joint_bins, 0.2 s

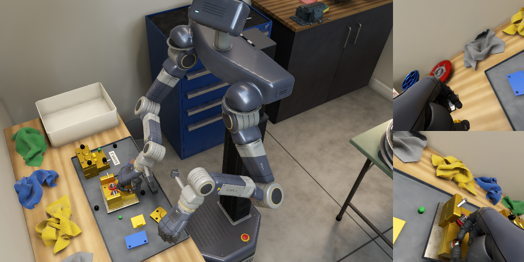R joints 2 36 -73 84 -4 -95 87, 460 21 59, 2 -2 -100, 94 -34 2, 5, tips 18 32 107, 18 59 109, 6 45 64, -10 42 58, -22 41 53. L joints 88 39 -72 118 34 -87 15, 425 354 195, 0 0 -100, -98 -17 0, 12, tips 15 -28 124, 15 -66 126, 6 -43 74, -10 -40 66, -22 -39 60. Torso joints 645. Base. Camera 638 915 1272, -34 -62 -71, -88 48 0

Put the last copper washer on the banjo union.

128 128 128 128 128 128 128 16 129 125 129 128 132 129 128 128 128 128 128 128 128 128 128 128 128 128 128 128 128 128 30 128 128 128 128 128 128 128 128 128 128 128 128 128 128 128 128 128 128 128
